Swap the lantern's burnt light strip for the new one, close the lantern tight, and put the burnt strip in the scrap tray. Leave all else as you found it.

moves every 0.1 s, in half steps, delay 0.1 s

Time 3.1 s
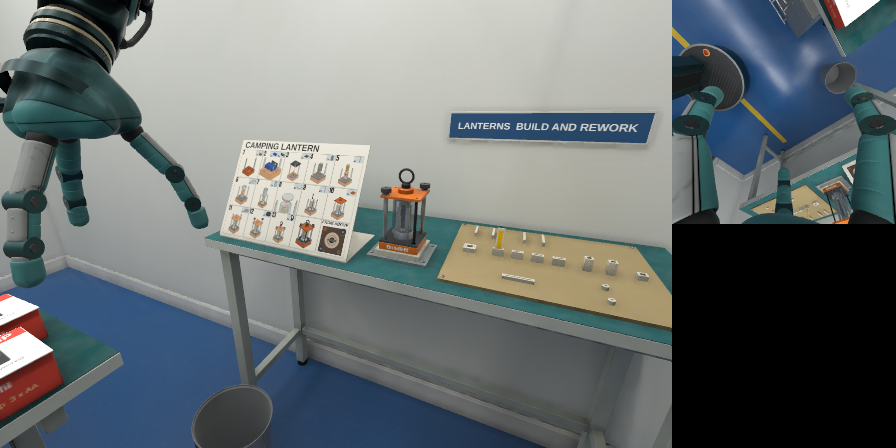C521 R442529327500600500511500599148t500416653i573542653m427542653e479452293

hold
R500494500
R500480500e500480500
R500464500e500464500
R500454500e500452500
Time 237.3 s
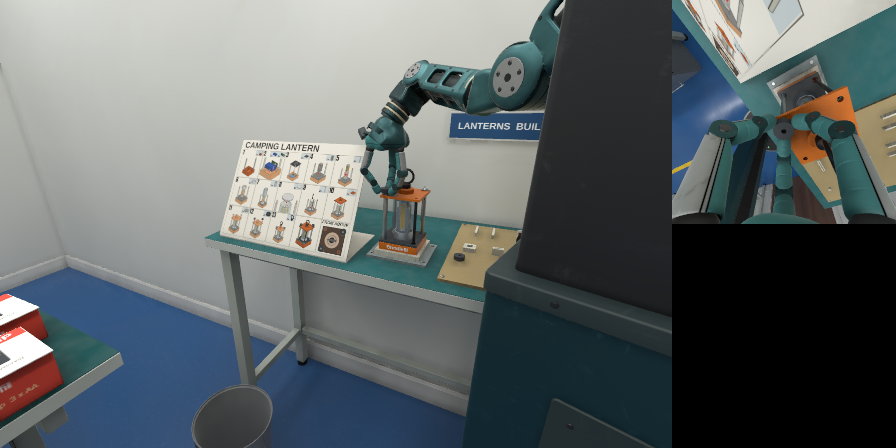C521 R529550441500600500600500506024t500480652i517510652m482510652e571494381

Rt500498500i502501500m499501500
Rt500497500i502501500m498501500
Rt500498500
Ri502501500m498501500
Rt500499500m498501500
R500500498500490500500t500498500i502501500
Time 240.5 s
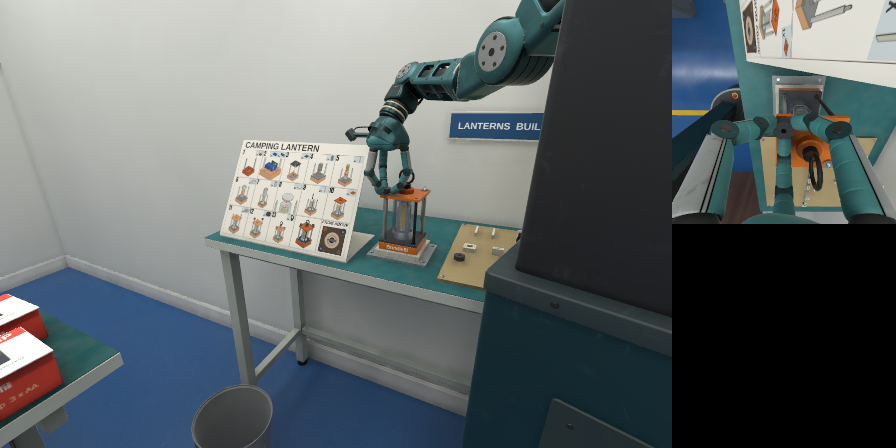C521 R529550441500600500591500543020t500482652i515509652m484509652e569488387

R500500500500576500500
R500498498500554500500
R500498498500524500500
hold
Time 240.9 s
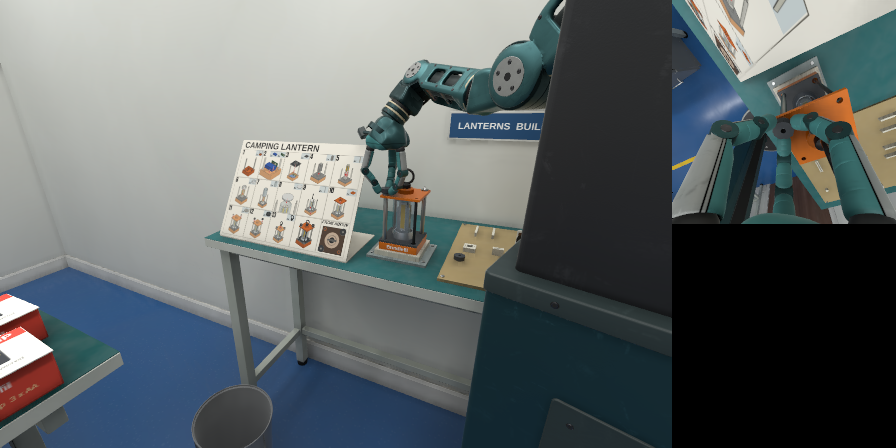C521 R529550441500600500600500506020t500481652i515508652m484509652e572494381

Ri484490491
hold
hold
Rt500507497i492495496m509494496
Rt500501500i499500500m501500500
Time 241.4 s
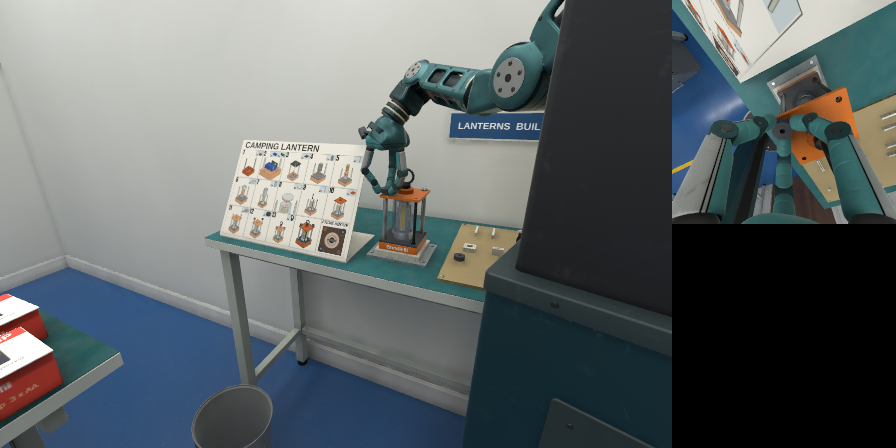C521 R529550441500600500600500506020t500480652i514508652m484509652e572494381

Rt500499500i501500500m499500500
Rt500499500i501501500m499501500
Rt500498499i501500499m498501499
Rt500497499i501501499m498501499
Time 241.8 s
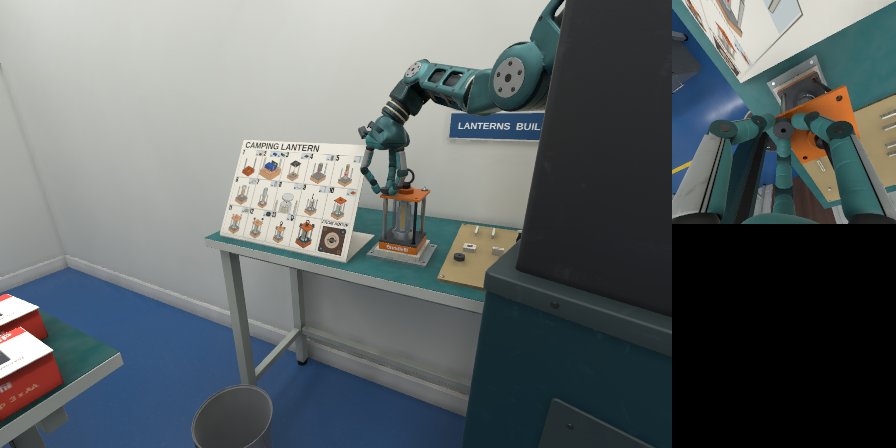C521 R529549441500600500600500506025t500479653i517510653m482511653e571494381

Rt500496500i505503499m496502500
Ri506503499
Ri504502500
hold
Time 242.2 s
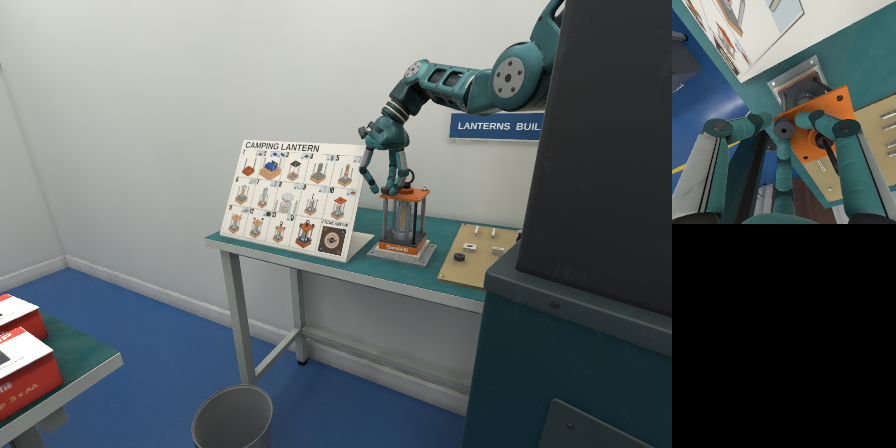C521 R529549441500600500600500506034t500475652i522513652m478512652e571494381

R500500500500484500500i500500501
R500502500500454500500
R500500502500432500500
R500500500500426500500
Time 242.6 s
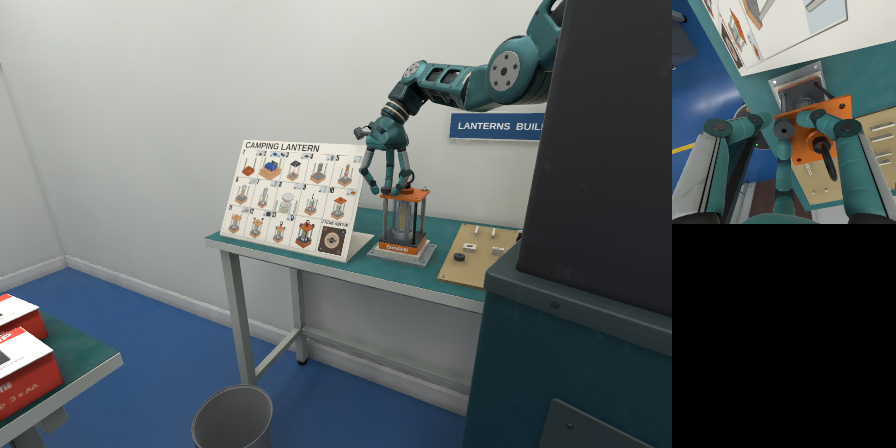C521 R529550441500600500594500534034t500475652i522513653m478513653e570490386

R500500500500426500500
R500500500500424500500
R500498500500442500500
R500498500500472500500
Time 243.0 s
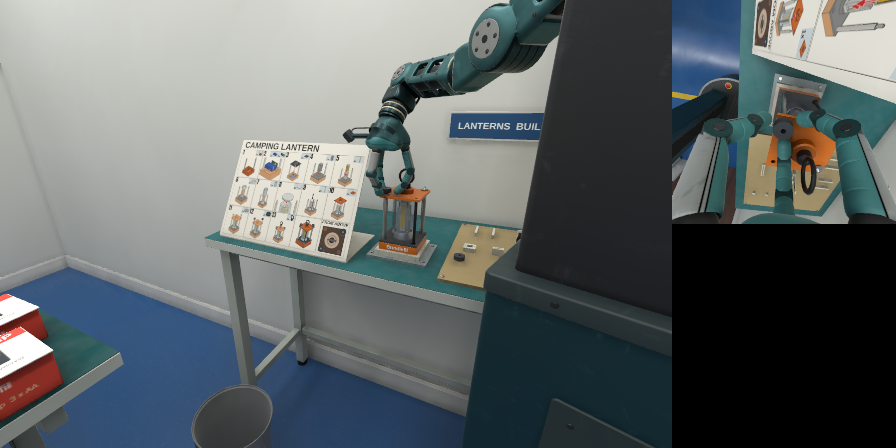C521 R529550441500600500565500576034t500475652i522513653m478513653e565477395

hold
hold
R500498500500500500500t500503500i497498500m503499500
Rt500508500i492496500m507496500
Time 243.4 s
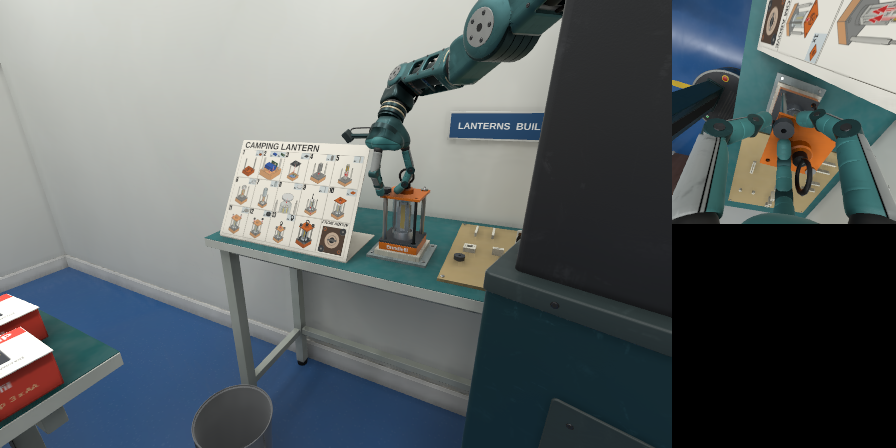C521 R529550441500600500563500578033t500475652i522513653m478512653e565476395

R500500500t500512500i489494500m511494500
Rt500503499i496498498m504498498
Rt500506496i492495495m508495495
Rt500511493i485492490m515491490
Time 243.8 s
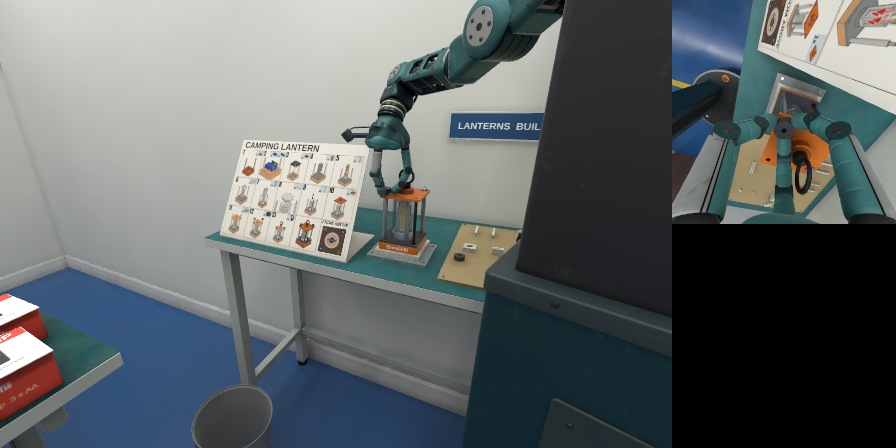C521 R529550441500600500562500578022t500481652i517510652m483510652e565476395

R502500500500506500500t500513493i483490490m517490490
R500498500500532500500i484491491m516491491
R500498500500558500500
R500498498500572500500
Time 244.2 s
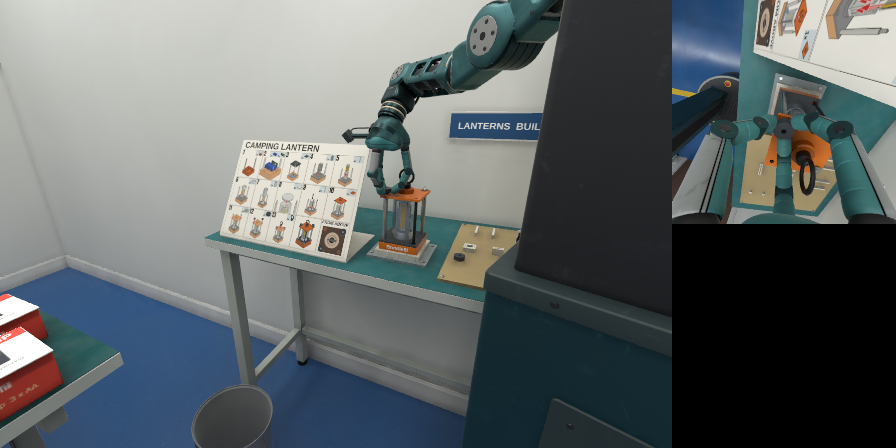C521 R529550441501600500578500563020t500481652i516509652m484509652e567482391

R500498498500576500500
R500498500500576502500
R500498500500572502500
R500498500500546500500
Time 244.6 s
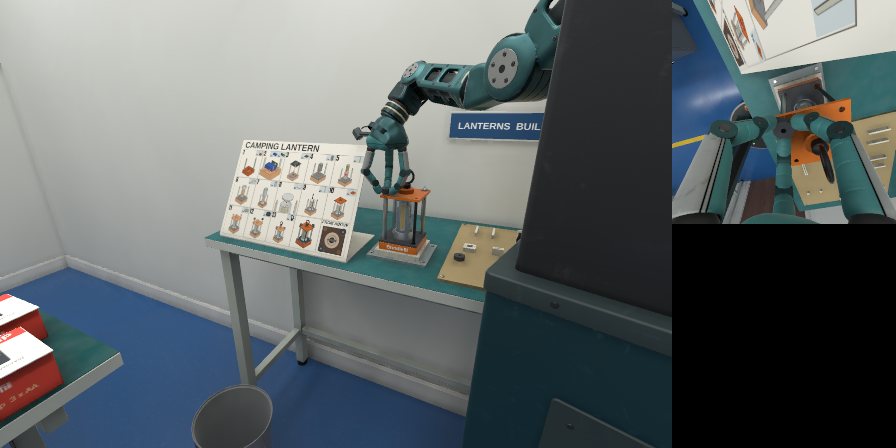C521 R529550441500600499599500513020t500481652i516509652m484509651e571493382

hold
R498500500
hold
Rt500510496i489493494m511493494
